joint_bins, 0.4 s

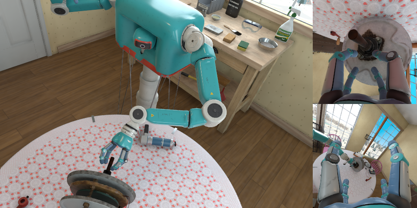R joints 54 51 5 124 102 -62 111, 380 -144 630, 31 95 -7, 91 -32 -27, 126, tips 0 -73 123, 72 0 123, 0 72 123, -72 0 123. L joints 35 57 -49 106 8 -64 39, 579 362 180, 81 20 -55, -56 51 -65, 50, tips 0 32 123, 31 0 123, 0 -31 123, -31 0 123. Torso joints 505. Camera 856 741 986, -56 -43 -70, -70 70 13

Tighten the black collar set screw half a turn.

128 128 128 128 128 128 128 255 128 128 128 128 128 128 128 128 128 128 128 128 118 152 133 184 134 102 136 101 128 128 128 128 128 128 128 128 128 128 128 128 128
